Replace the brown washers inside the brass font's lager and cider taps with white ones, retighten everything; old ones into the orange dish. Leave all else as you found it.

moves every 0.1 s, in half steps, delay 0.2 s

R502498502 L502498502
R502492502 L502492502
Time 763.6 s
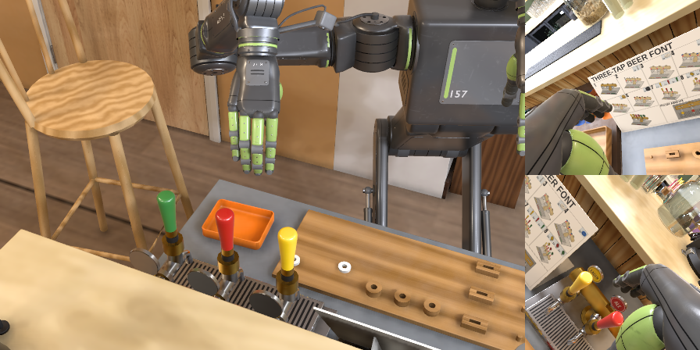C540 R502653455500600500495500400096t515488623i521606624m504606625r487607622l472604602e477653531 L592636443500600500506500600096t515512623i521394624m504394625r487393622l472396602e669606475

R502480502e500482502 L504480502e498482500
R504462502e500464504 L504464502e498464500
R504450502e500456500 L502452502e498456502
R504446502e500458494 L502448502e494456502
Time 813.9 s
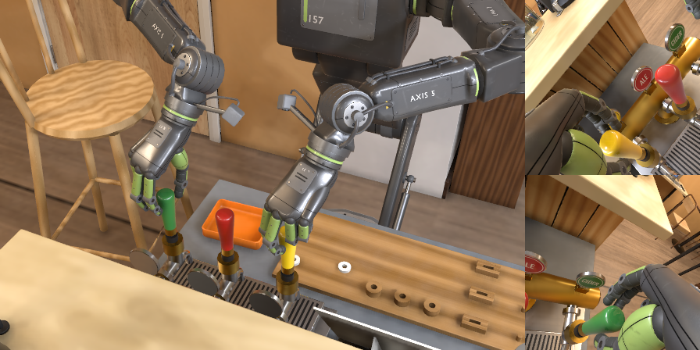C540 R460679453500600500424500435034t515522625i524571626m506571626r490540566l478540559e443622540 L509679430500600501576499565034t515478624i523429625m506429625r490459566l479461559e599627473

R502500502500578500500 L500498502498580500500
R502500504500568500500t500509500i500494500m500494500 L500498504500572500500t500492500i500508500m500508500
R502498504500538500500t500511500 L500498506500542500500t500496500i500502500m500502500
R498498504502512500500t500506500i500494500m500494500 Lt500499500i500502500m500501500
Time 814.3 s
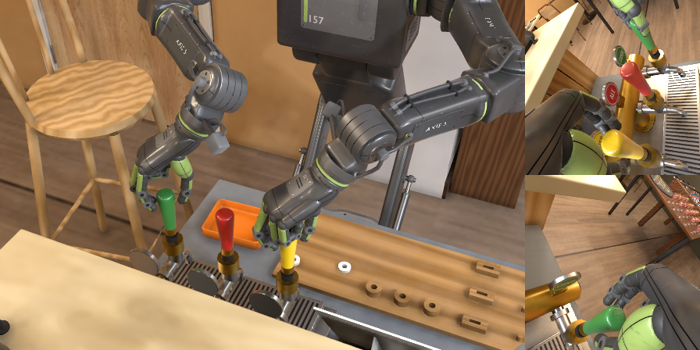C540 R460680453500600500401500489034t515522625i524571626m506571626r490540566l478540559e457624530 L510679429500600501599500512034t515478624i523429625m506429625r490459566l479461559e596635473

Rt500502499i500498500m500497499 Lt500501500i500501500m500505500
Rt501514496i499493498m500492497r500500498l501500499 Li500501500m500505500
Rt503527490i498488496m499487494r500500497l501500497 L500498502m500505500
R500498502498488500500t504533487i497485495m499484493r500500497 L500498502500488500500t501489498i500505499m500503498l500500499
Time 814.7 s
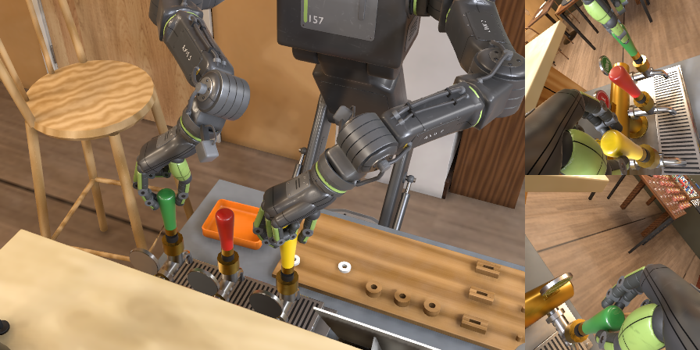C540 R460680453500600501400500500025t515527625i524566626m506567626r490540566l478540559e462626527 L510679430500600501600500500027t515475624i524433626m506434626r490459566l479461559e593637473

R500496504498458500500t504531487r500500497l500500498e461486522 L500498502500458500500t501483496i499508498m500505497r500500497l500500497e528480497
R500496504500430500500i498485495m500484493r500500497l500500498 L502498504498430500500
R500496506500420500500r500500497l501500498 L502496506498422500500t502483495i499508498m499508497r500500497l501500497
R500496506500422498500t502530488i498484495r500500497l501501498e440494545 L498496506500422500500t503480494i499510497m499510496r500500497l501499498
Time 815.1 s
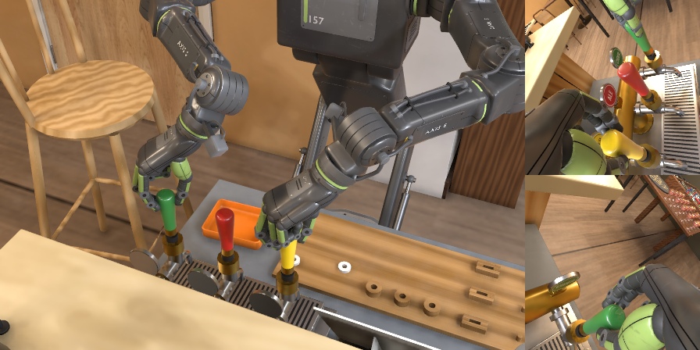C540 R460680453499600500402500478021t516530624i523565625m505566626r490540562l479540556e458624529 L510680429500600501598500522023t514473624i524434625m507435625r490459564l479461557e596634473

R498496504500422498500 L498496502502420500500t504477492i498512496m499511495l501499498
R498496502500416498500r500501497l500500498 L500496502500414500500t504474491i498513496m500513495r500500497l500500498
R500496502498414498500e452512546 L500496502500412500500t504480494i498510497m500509496l500500498
R500496504498414500500l500500498 L500496504500414500500t504479493i498511497m500510496r500499497l500500498
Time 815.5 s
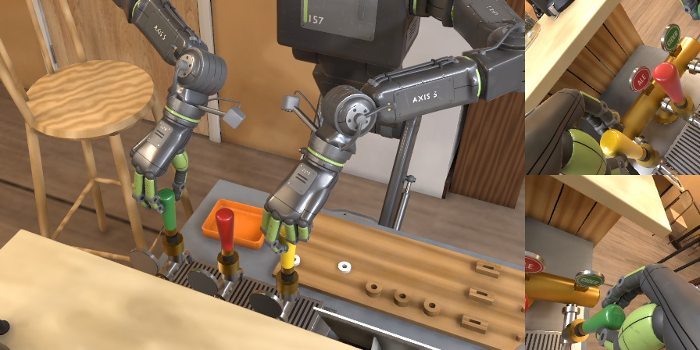C540 R460680453500600501433500426021t516529624i524565625m506566626r490540559l479541554e444622540 L510679430500600500568500573022t514472624i524435625m506435625r490459561l479460555e599626473

R500496504500416500500e470514533 L500496504500414500500t504476491i498512496m499512495l500499498
R500496502500418498500r500501499l500501499 L500496502500416500500t504471489i498515495m499514494r499499498
R500496500500420498500 L500496500500418500500t504472489r499499498
R502496502500420500500 L502496502500420500500l500499499
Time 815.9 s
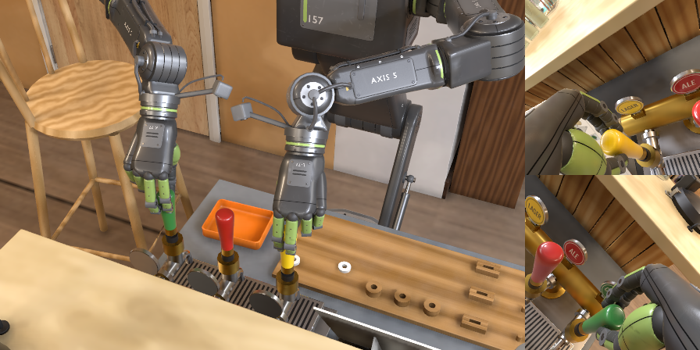C540 R460680453500600501491501400021t516529624i524565625m506566626r490541557l479540552e434625549 L509679430500600500510500600022t515472624i524435625m506435625r491459557l479459552e589622474

R502496502498420500500t501530488r499501499l500501500 L502496502500420500500m500513494r500499499
R504496502498420500500t501529489i498485495 L502496502500420498500t504474490i498514495
R504496504498440500500t500514496i499493498m500492497 L504494504500442498500t502487496i499507498m500506498
R504496504500472500500t501500500i500501500m500501500r501499500l500499500 L504496504500474500500t500501500i500499500m499500500
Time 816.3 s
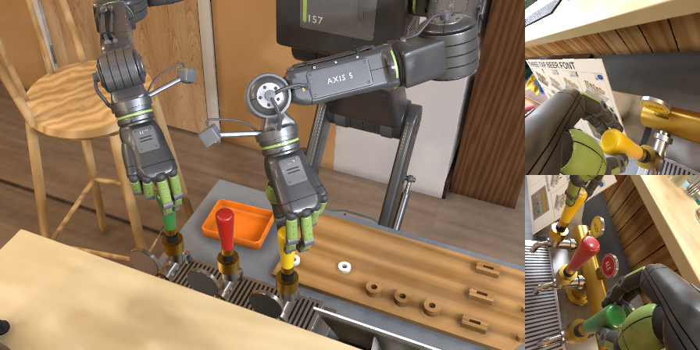C540 R459680453500600500548500412021t516530624i524565625m506566626r490542556l478542551e434633549 L509679430499600500451500587021t515471624i524435625m506436625r490458556l478458551e573623477

Rt500498500i500503500m500502500 Lt500502500i500497500m500498500
Rt500496500i500504500m500504500 L504496502t500503500i500496500m500496500
R504498500500520502500t499494500i499506500m500506500r500499502l501499502e496488508 L504496502500522500500t501504500i500495500m500494500r500502502l500502502
R502500500500554502500i499503500r500499506l501499503 L502498502500554500500t501504500m501495500r500501504l500501503
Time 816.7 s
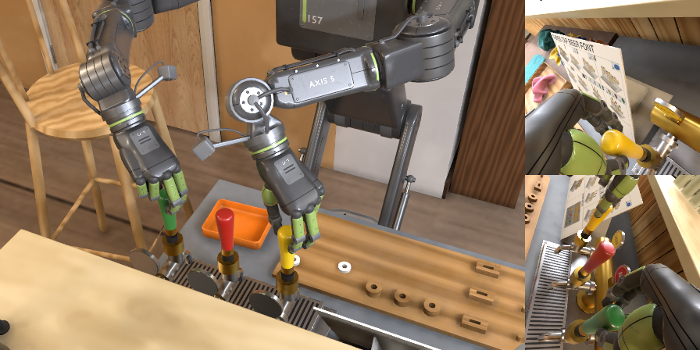C540 R459679453501600500564500424026t516527624i525568626m506568626r491541556l478541551e436636545 L509679430500600500435500576026t514474624i524432625m505434625r490458556l478458551e564625480

R502498502500574500500m500501500r499499505 L504500500500574500500i500499500m501498500l500502506e573482480
R504496502500578500500t500499500l500499505 L504498502500578502500t500501500r500501506
R504496502500580500500r500500502 L504498502500578502500r500501505l500500503
R502498500500582500500t500501500r500500502l500500504e510480491 L502498500500582500500r500501505l501500502
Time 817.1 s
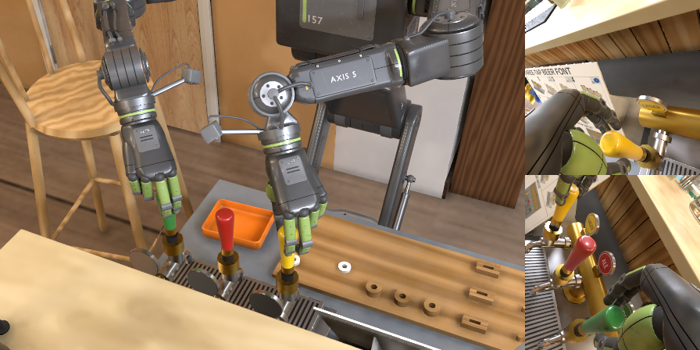C540 R459680453500600500529500404035t515522625i524572626m506573626r490540561l479540554e433631549 L509679430500600500472500596034t515478624i524428625m506429625r490459560l478460555e574622477

R502500500500586500500r500500502e519502475 L502500500502584500500r500500502
R502500500500588500500r500500502 L502498502502586502500r500500502l500500501
R502498500500588500500r500500502l501500501 L502498502500586502500l500500501e554510497
R502494500500586500500r500500502 L502498502500584502500
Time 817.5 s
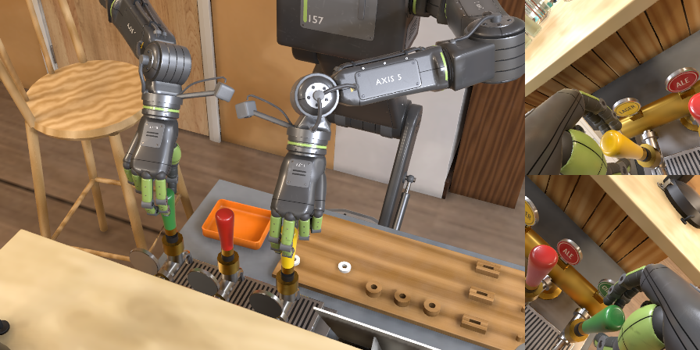C540 R460680453500600501467501406034t515522624i524572626m506572626r490540564l478539559e435627548 L509679430500600500533499594034t515478624i524429625m506429625r490460565l479461558e590623474

R502496502500582500500 L502496502500580502500
R502500502500580502500 L502500500500580500500
R502500502500580500500 L500498500500578500500
R502500504500580500500e575504448 L500498502500580500500
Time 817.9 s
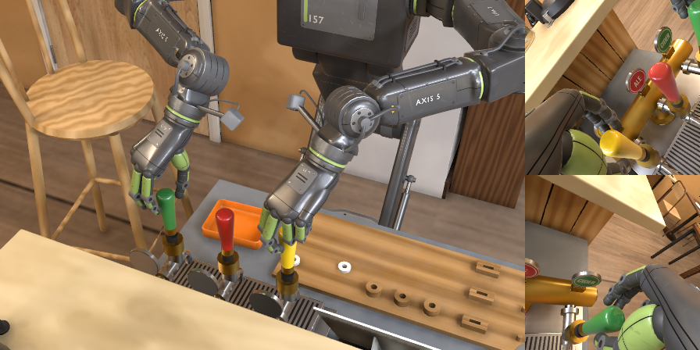C540 R460679453500600500418500443034t515523624i524572626m506572626r490540566l479539560e444625539 L510679430500600500582500557034t515478624i524429625m506429625r490460566l478461559e600627473

R500498504502576500500t500505500i500494500m500494500 L500498504498576502500t500496500i500505500m500504500
R500494504500548500500t500510500m500489500 L500498506498550502500i500504500m500503500
R502498504500516500500t500505500i500494500m500494500 L500498504500520500500t501490498i499505499m500505499r500500498l501500499
Rt500499500i500494500m500499499 Lt500497500i500505500m500505500r500499500l500500501
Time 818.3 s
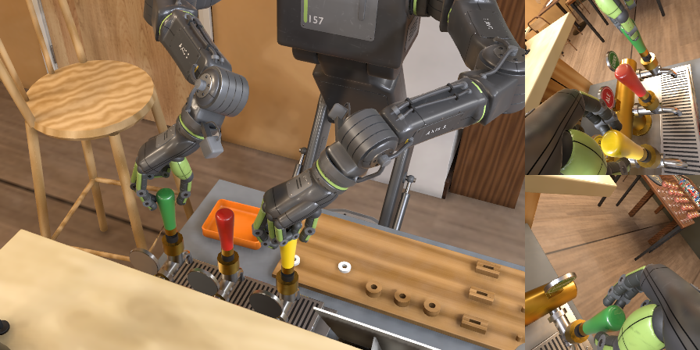C540 R460679453500600500400500497028t515525625i524568626m506569626r490540566l479539560e459626528 L509679430499600500600501505030t515476624i524431625m506431625r490460566l478461559e595635473

Rt500511497i499495499m500493497r500501499l500500499 Lt500503500i500499500
R498498504500500500500t502524492i499491497m500488495r500500497l500500497 Lt500494499i499503499m500503499r499500500l500501500
Rt502528491i498490496m500487495 Lt502480494i498508497m500506496r500500497l501500497
Rt502524493i499491497m499488496r500500497l501500497 Lt502476493i499510497m499507496
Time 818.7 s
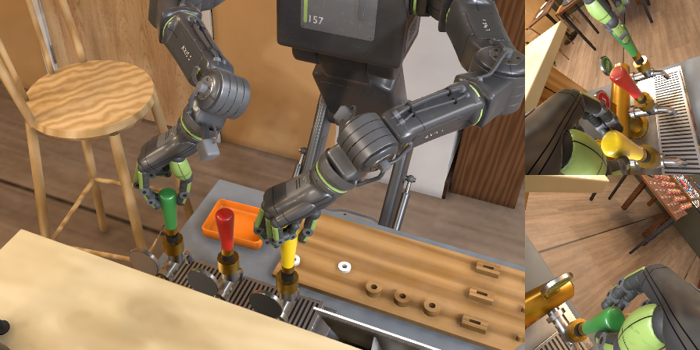C540 R460679453500600500400500499023t515526625i524564626m506565626r490540565l479539559e462627527 L509679430500600501600500500026t515476624i524434625m506435625r490459566l478461560e593636473

Rt502523493r500500497 Lt502481494r500500497
Rm499488495r500500497l501501498 L500494504i499511497m500509497r500500497l501500498
R498496506i498490497r500500497l500500498 L498494506t502481494l501500498
Lt502480494r500500497l500500498
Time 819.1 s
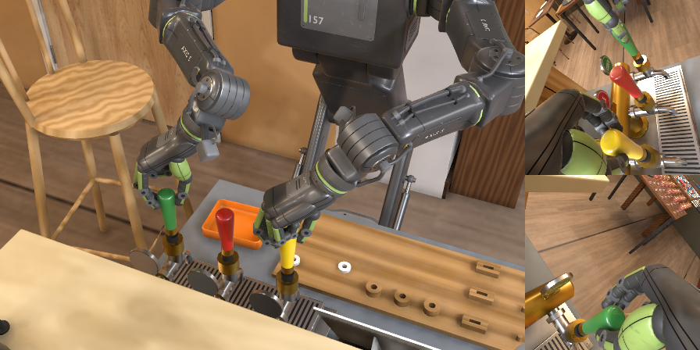C540 R460679453500600500400500499022t516528624i524565625m506566626r490540561l479540556e462627527 L510679430500600501600500501022t515472623i524434625m506435624r490460563l479461557e593636473

Rr500501497l500500498 Lr500500497l500500498
Lt502479494i498512497m499509497l500500498
Lt502478493r500499497l500499498
R500496504500484500500r499501499l500501499 L500496504498484500500i498513496m499510496
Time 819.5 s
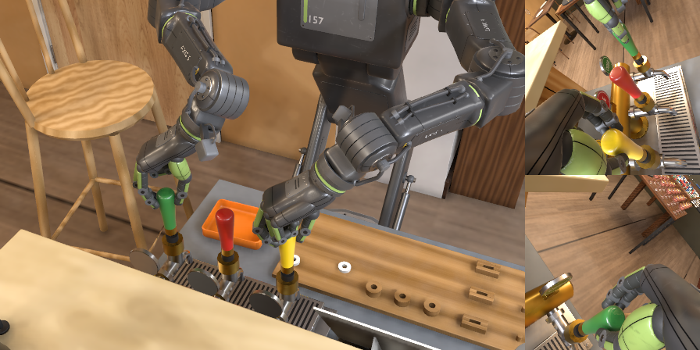C540 R460679453500600500400500499022t516528624i523565625m506565626r490540558l479540553e461627527 L509679430500600501600500501022t516471623i524434625m507435625r490460559l479461554e593636473

R500498504500452500500e459488526 L500496504498452500500t502477492m500511496l500499499e530478498
R498496504500430500500 L502496504500430500500i498514496r499499499l500499499
R498496506500422500500t501524491i499489496m500488495r500501499l500501499 L500496504500422500500t503476491m500512495
R500496504498422498500t501527490i498488496m500486495 L498496504500422500500t504475491r500499499l500499499
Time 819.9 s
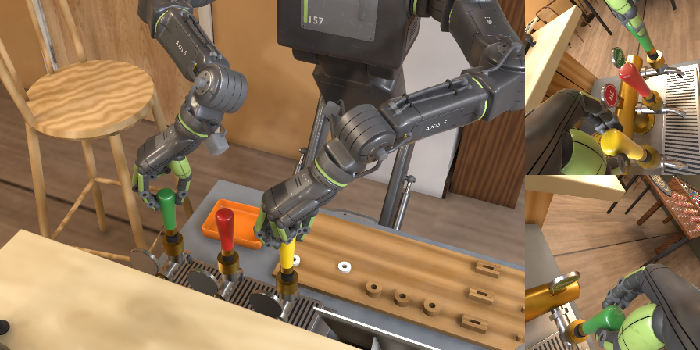C540 R460679453500600500403500476022t516528625i523565625m506565626r490541557l478541552e457625530 L509679430500600500597500524022t515471624i524434625m506435625r490459557l478459552e596633473

R498498502498420498500t501529489i498486495m500485494r500502499e444500547 L500496504500420500500r500498499
R498498502500416500500t501530488i498485495m500484493 L500496504502414500500t504473490i497515495m499513495e470498499
R500496504500414500500 L500496502500412500500
R500498504500414498500e462514540 L500496500500412500500
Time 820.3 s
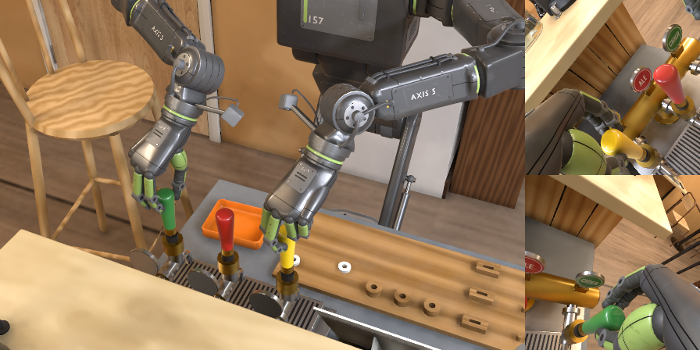C540 R459679453500600500434500425021t517529624i524565625m506565626r490543556l478542551e443624540 L509679430500600500567500574022t515471624i525434625m506435625r490457556l478458551e599625473

R500498502498414498500 L500496502500414500500
R500496502498418500500 L500496504500416500500
R500496502500420500500t500527490i498487496m499485494 L502496502500418500500
R502498502500422498500t499524491i498488496m499487494 L502496502500420498500
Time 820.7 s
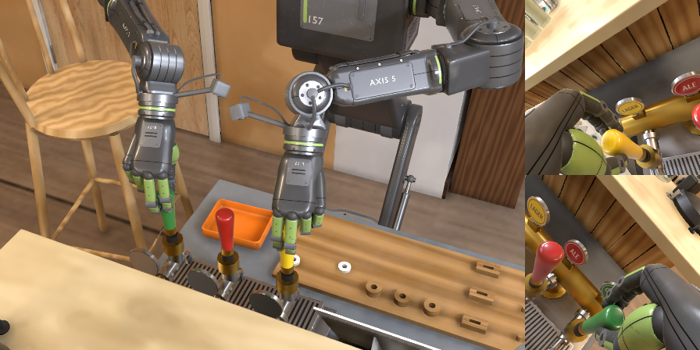C540 R459679453500600500493500400021t517529624i524565625m507565626r490543556l478542551e434627549 L509679430499600500508500600022t515471624i524434625m506435625r490457556l478458551e589625474

R502498502500420498500t499523492i498489496m499487495e513530481 L502496502502420498500e411498526
R502496504498420500500t500522492m500488495 L502496504502422500500t504475491i498514496m500511496
R504496502498442500500t500510497i499495499m500494498 L502496502500444500500t502488497i499506498m500505498
Rt501500500i500501500m500501500 L502496504500476500500t500501500i500499500m500499500
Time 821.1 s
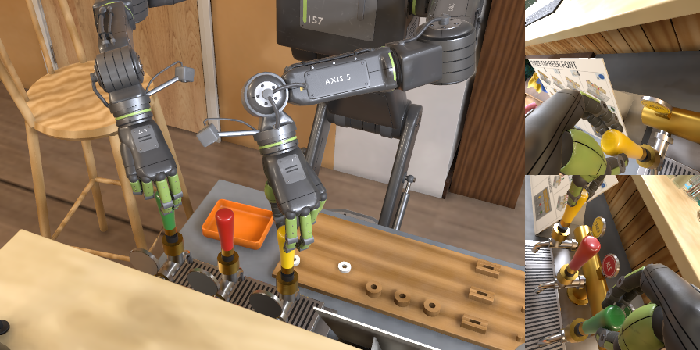C540 R459679453500600501550500413022t516528624i524565625m506565626r490543556l478542551e434633549 L509679430500600500450500586022t515471624i524434625m506435625r490457556l478458551e572625477

R504496504500494502500t500498500i500503500m500503500 Lt500502500i500497500m500498500
R504496504500500502500t500496500i500505500m500505500 L506496502500502500500t500504500i500496500m500496500
R504498502500524502500t499494500i500506500m500506500r500499502l500499501 L504498500500526500500t501505500i500495500m500495500r500501502l500501501
R502500500500558502500t499496500i500504500m500503500r500498506l500500503 L502500500500558500500i500497500r500502506l501502505
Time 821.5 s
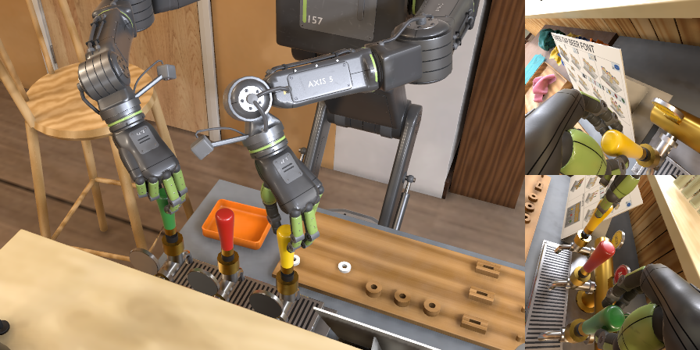C540 R459679453500600500565500424027t517526624i524567625m506568626r490543556l478542551e436636545 L509679430500600500435500576027t514474624i524432625m506433625r490457556l478458551e564626480

R502498502500576500500i500501500r500499504l500499504 L504498502500574500500t500502500r500501504l500501504e573486478
R504496502500578500500t499500500r500497504l501498506 L504498502500578502500m501500500r500503504l501502504
R504496500500578500500r500498504 L504498502500578502500r500502504l501502503
R504498500500582500500 L504498502502580500500l501501503
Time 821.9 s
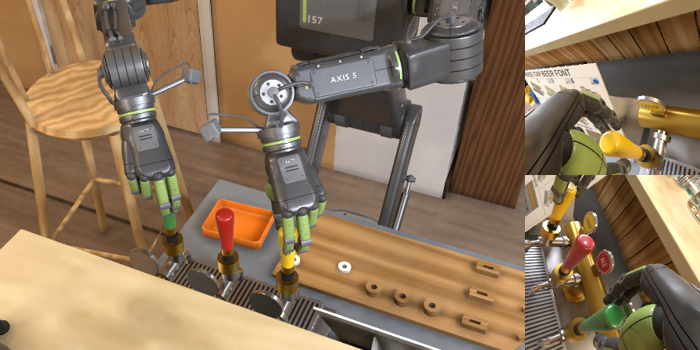C540 R459679454500600500527500404035t516522624i524571625m506572626r490542560l478541555e433632550 L509679430500600500473500596035t515478624i524428625m506428625r490458560l478460555e574624476

R502498500500586500500r500500502l500500502 L502498500502584500500e569508491
R502498500498588500500r500500502 L502500500500586502500r500500502l500500501
R502496500498588500500 L502498502500586502500l500500501e548510496
R502498502500586500500r500501501 L502498504500584502500r500499501
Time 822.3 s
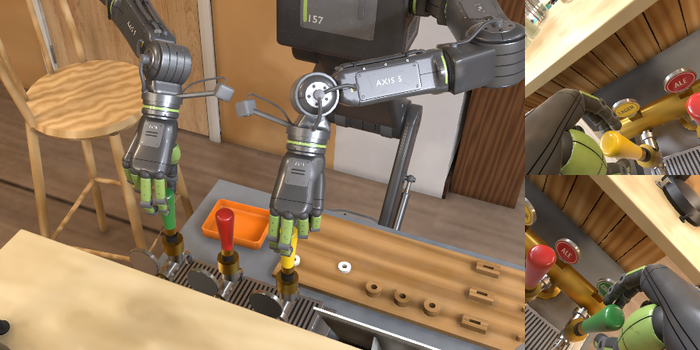C540 R459679453500600500466500406035t515522624i524571625m506572626r490539564l478539559e435625548 L509679430500600500535500594035t515478624i524428625m507429625r490460564l479461558e590625474

R502498502500584500500r500501501 L502496502500582502500r500499501l500499501
R502498502500580500500e563498447 L502500500500580500500
R502498502502578500500 L500498500500578500500
R502498502502578500500 L500498502500578500500
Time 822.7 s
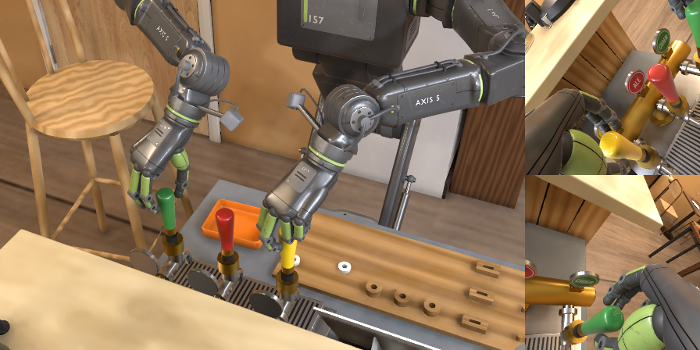C540 R459679453500600499421499439035t515522624i524571625m506572626r490540566l478539559e445623539 L509678430500600500579500561035t515478624i524428625m507429625r490460566l478461559e600628473

R502500504500574500500t500506500i500494500m500493499 L500498504500576500500t500495500i500506500m500506500
R500498504500546500500t500504500i499499500m500497499 L500498504500548502500t500498500i500502500m500501500
R500498504t501513497i499494499m500493498r500500498l501500499 Lt501488498i499506499m499505498r500500498l501500499
Rt500505500i500495500m500495500r500499500l501500500 L500496506498502500500t502477494i498511497m499510496r500500497l501500497
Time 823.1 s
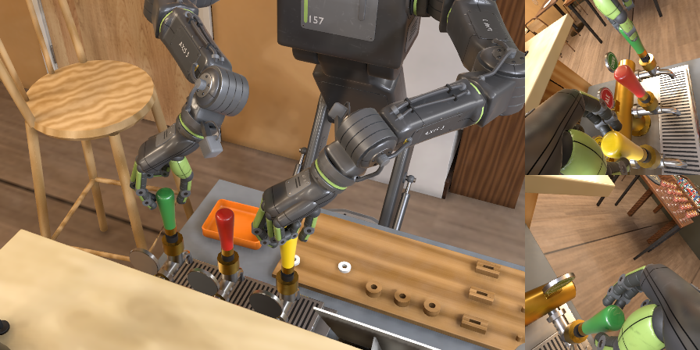C540 R460679453500600500400500497029t515525624i524568625m506569625r490540566l478539559e459625528 L509679430500600501600500503029t515476624i524431625m507432625r490460566l478461560e594636473

Rt500498500i500498500m500501500 Lt503471490i498515496m499514495r500500497
Rt500510498i499496499m500496499r500500499l500500499 Li498515495r500500497l501500497
Rt502523492i498492497m500491496r500500497l500500497 Lt503473490i498516495m500514495r500500497
Rt503527491i499490497m499489496 Lr500500497l500500498
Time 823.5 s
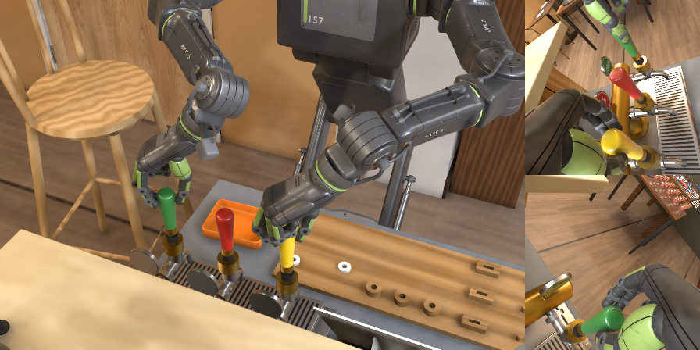C540 R460679453500600500400500499026t515526625i524566626m506567625r490539566l479539559e462626527 L509679430500600500600500501022t515470624i524433625m506434624r490460563l479461557e593636473

Rt502519493i499491497m499491496r500500497l501500497 Lr500500497l500500498
Rt502518494r500500497 Ll500500498
R500496504498482500500m500490496r500500497l501501498 L500498504500482500500t503472489r500499497l500499498e508488500
R500496504498450500500r500500497l500500498 L500498502500450498500
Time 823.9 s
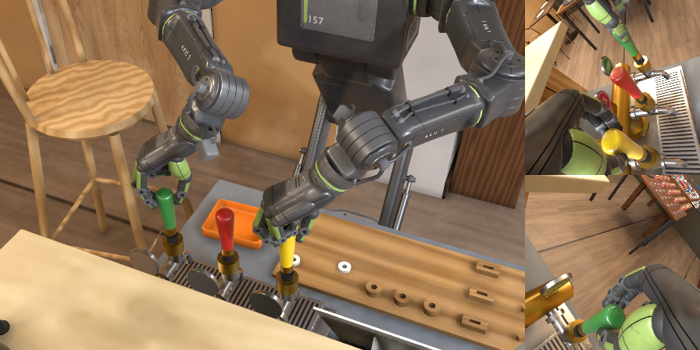C540 R460679453500600501400500499022t515529624i524566625m506567625r490540562l479539556e462626527 L509679430500600500600500501022t515471624i524434625m506435624r490460560l479461554e593636473

R498496504500428500500e438484541 L500498504500428498500
R498496504500424500500t500518494m500491497r500501498l500500498 L500498506500422500500r499499499l500499499
R500498504500422498500t500521493i499490497m500490496r500501498 L500498504500422500500
R500498504500420498500t501524492i498488497m500489496e444504547 L500498502500420500500
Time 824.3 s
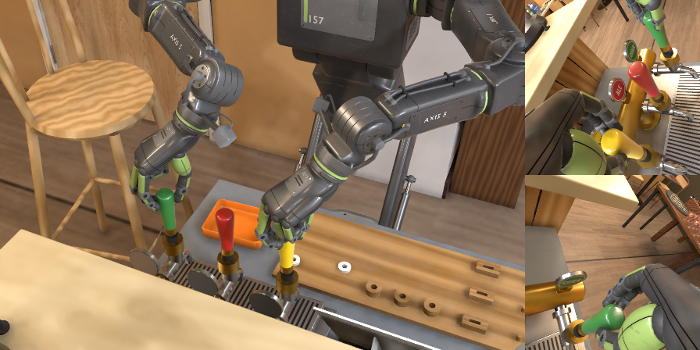C540 R459679453499600500408500460022t516529624i524566625m506566625r490539559l479540553e452623533 L509679430501600500592499539022t514471624i524434625m506435624r490459557l479460552e598631473

R500498502500416500500t501527490i498487496m500487495r499501499l500501499 L500498502500414500500r500499499l500499499e472480503
R500498502500414500500 L500498504500412500500
R500498504500414498500i499486496r500501499l500501499e462512540 L500498502500412500500
R500498504500414498500r500502499l500501499 L500498502500414500500
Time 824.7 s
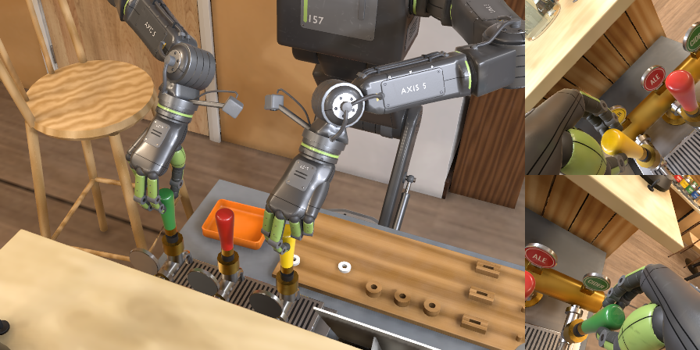C540 R460679453499600501448500414022t516530624i523566625m506567625r490541557l479541552e440623543 L509679430500600500552500585022t514471624i524434625m506435624r490458556l478458551e597625473

R500498502498418500500 L500500502500416500500
R500498502498422500500 L502500502500418500500
R502498502500422500500 L502498502502420500500e417504518
R502498502500420500500 L502498502502420500500
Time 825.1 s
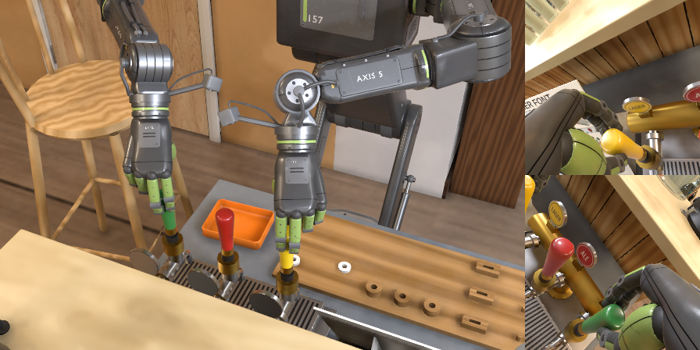C540 R459679453500600500509500400022t515529624i524566625m507567625r490542556l478542551e433627550 L509679430499600499491501600022t514471624i524434625m506435624r490458556l478458551e584623474

R502498502500420500500 L502498502500422498500
R504494502500446500500 L502496504500448498500
R504492502500478500500 L502492504
R504490504
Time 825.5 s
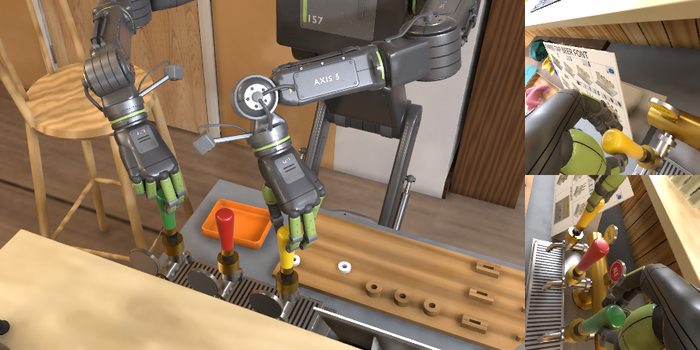C540 R459679453501600500561500421022t515529624i524566625m507567625r490542556l478542551e435635547 L509679430500600500438500579022t514471624i524434625m506435624r490458556l478458551e567624479

Re504492496 L506494502
R504496502
hold
Rt504527490i497487496
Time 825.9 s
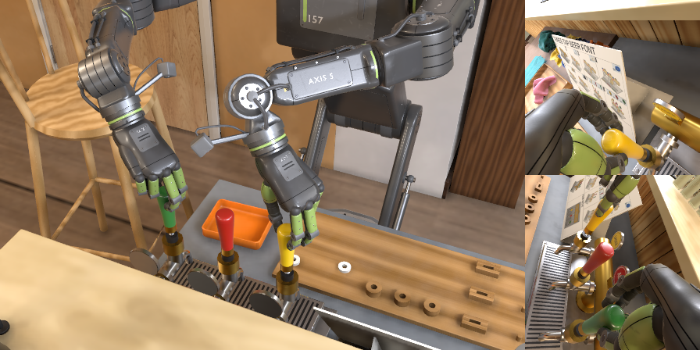C540 R459678454500600500565500424022t515529624i524566625m507567625r490542556l478542551e436635545 L509678430500600500436500577022t514471624i524434625m506435624r490458556l478458551e564625480

hold
L504496502
R506496502
hold
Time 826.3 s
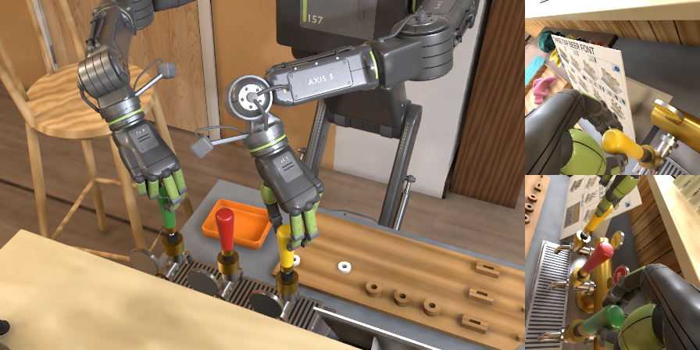C540 R459678453500600500565500424022t516529624i523566625m506567625r490542556l478542551e437635545 L509678430500600500436500577022t514471624i524434625m506435624r490458556l478458551e564625480

L504498502
hold
hold
R502482502 L504480502
R506466508500502500500 L508466504
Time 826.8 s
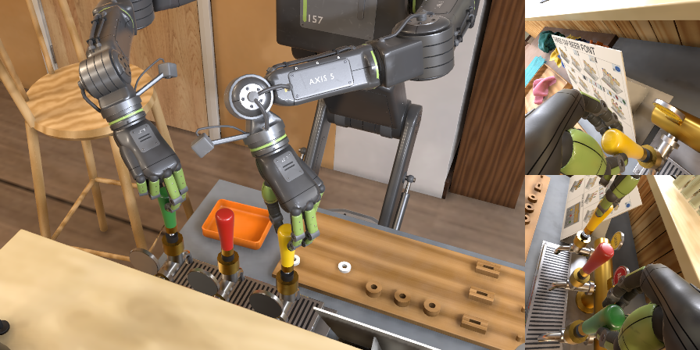C540 R459678453500600500564500424022t516529624i523566625m506567625r490542556l478542551e437635545 L509678430500600500436500577022t514471624i524434625m506435624r490458556l478458551e564625480

R516466533500512502500 L527468513500510502500e537472490
R527480563500524502500 L549482524500522502500e575474478
R538490588500532500500 L569496531500530500500
R545496598500536500500e454478584 L574510536502536500500
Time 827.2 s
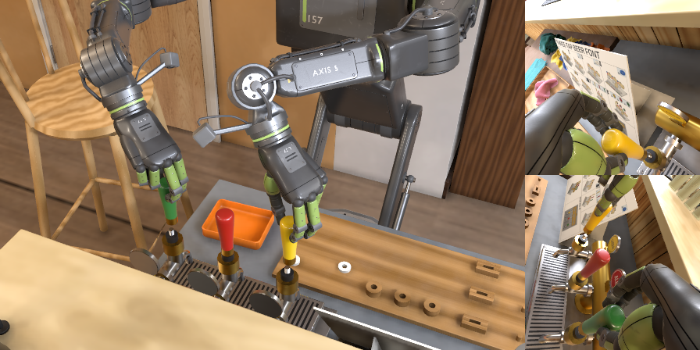C540 R461674456500600500562500421022t516529624i523566625m506567625r490542556l478542551e434632548 L511673431500600500438500579022t514471624i524434625m506435624r490458556l478458551e568621479

R547506600500538498500e466476572 L572530534502538500500
R545514596500538498500e475484563 L569548531500538500500
R542530588502538498500e482494549 L565558531500538500500
R536546580502538500500 L561560529502538500500t505472489r500499500
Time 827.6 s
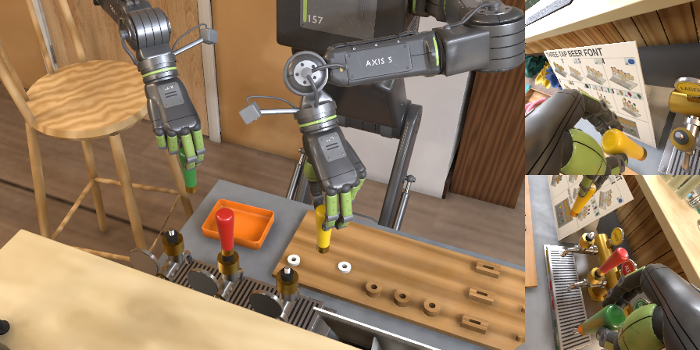C540 R469673476499600499539500408022t516529624i523566625m506567625r490542556l478542551e424627566 L526676438500600500460500592022t514471624i524434625m506435624r490458556l478458551e592619474

R532566574502538500500 L561562529502538500500
R531576568500538500500 L563562531502536500500
R529582564500538500500 L563560531500538500500e581528520
R527582561500538500500 L561560529500538500500e585524526
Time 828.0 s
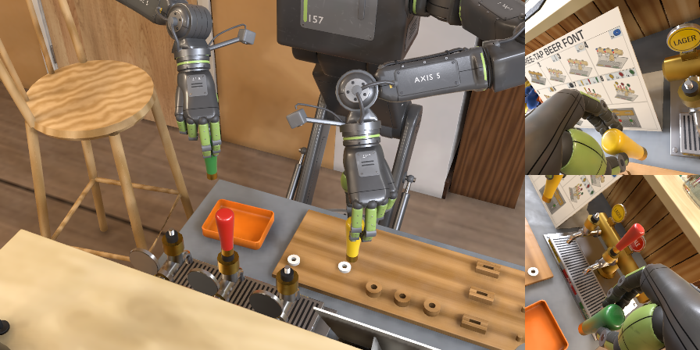C540 R476683494499600500511500401022t516529624i523566625m506567625r490542556l478542551e420628575 L539689444500600500488500599022t516471624i524434625m506435624r490457556l478458551e612625475

R527584563500538500500 L561560529500538500500e582530532
R527584563500538500500 L561560529502536500500e578528536
R525576557500536500500 L557554527500534502500
R523568551500532500500 L549550524500532502500
